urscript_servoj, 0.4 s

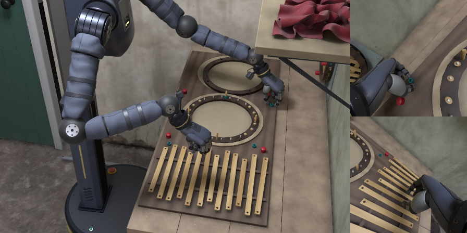R joints -11 41 -5 122 22 -68 29, 431 -317 138, 0 0 -100, 100 -5 0, 13, tips 15 27 124, 15 66 125, 6 43 75, -10 40 66, -22 39 60. L joints 43 4 -25 37 27 -40 -10, 695 142 28, 0 0 -100, -95 31 0, 10, tips 15 -29 124, 15 -64 126, 6 -43 74, -10 -40 66, -21 -39 60. Torso joints 861. Base. Camera 541 -1525 1285, -12 76 -63, 99 15 -1
servoj([-0.1979, 0.7241, -0.0874, 2.1323, 0.3876, -1.1797, 0.5136]) # right
rq_move(220) # right
set_thumb([0.015, 0.027, 0.124]) # right
set_index([0.015, 0.066, 0.125]) # right
set_middle([0.006, 0.043, 0.075]) # right
set_ring([-0.010, 0.040, 0.066]) # right
set_little([-0.022, 0.039, 0.060]) # right
servoj([0.7503, 0.0756, -0.4434, 0.6413, 0.4668, -0.6999, -0.1758]) # left
rq_move(229) # left
set_thumb([0.015, -0.029, 0.124]) # left
set_index([0.015, -0.064, 0.126]) # left
set_middle([0.006, -0.043, 0.074]) # left
set_ring([-0.010, -0.040, 0.066]) # left
set_little([-0.021, -0.039, 0.060]) # left
set_torso([0.861])
set_base([0.000, 0.000, 0.0000])

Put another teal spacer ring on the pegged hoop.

rq_move(219) # right
set_thumb([0.015, 0.026, 0.125]) # right
set_index([0.015, 0.067, 0.126]) # right
set_little([-0.021, 0.039, 0.060]) # right
servoj([0.7518, 0.0746, -0.4433, 0.6377, 0.4673, -0.6983, -0.1769]) # left
rq_move(255) # left
set_thumb([0.015, -0.034, 0.124]) # left
set_index([0.015, -0.057, 0.125]) # left
set_base([0.000, 0.000, -0.0003])
